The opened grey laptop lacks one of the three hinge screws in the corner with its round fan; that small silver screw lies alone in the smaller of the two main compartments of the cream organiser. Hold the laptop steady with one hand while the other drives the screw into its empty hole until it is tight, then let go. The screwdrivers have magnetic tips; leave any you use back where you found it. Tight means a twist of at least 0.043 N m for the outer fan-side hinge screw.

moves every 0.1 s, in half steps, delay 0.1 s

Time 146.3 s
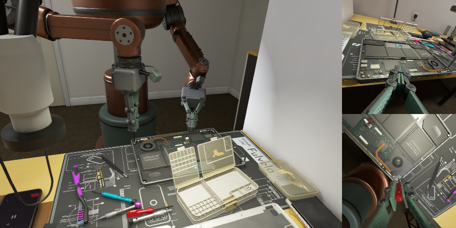C527 R470585396500600500471500404011e386511426 L518597417489533406401500511000e499517542

R498506503500592500500
R499504502500592500500
R500504500502588501500
R500500500502566501500
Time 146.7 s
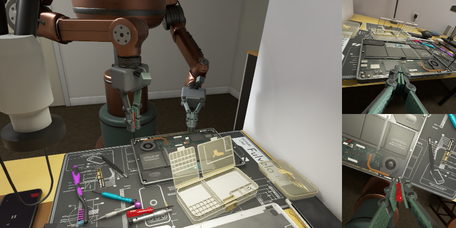C527 R470585396501600500435500424011e390514435 L518597417489533406401500511000e499517543

R500496500502538501500
R497494500500504500500
R497494500500476500500
R497496500500458500500
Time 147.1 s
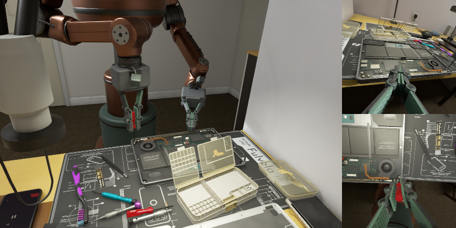C527 R470584396500600500417500444011e394517442 L518597417489533406401500511000e499517543

R497500500500450500500
R497500500500448500500
R499500502500442500500
R498500499500416500500
